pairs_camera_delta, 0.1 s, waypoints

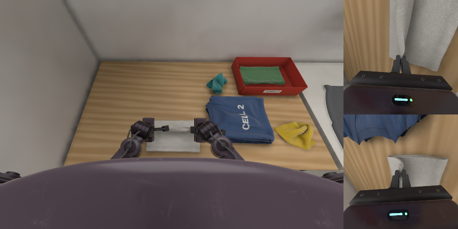R 128 79 733, -5 6 100, -1 100 -6, 7. L -104 77 734, 5 6 100, 0 100 -6, 4. Base. Head 0 62. Camera 761, 0 -47 -88

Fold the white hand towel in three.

R: position x=+0 y=+51 z=+2 rotation rx=+7.2 ry=-0.9 rz=-0.1 grip=+1 | L: position x=+0 y=+51 z=+2 rotation rx=+7.1 ry=+1.0 rz=+0.0 grip=-4 | base forward=+0 left=+1 turn_left=+0.0 | head pan=+0.0 tilt=-0.9
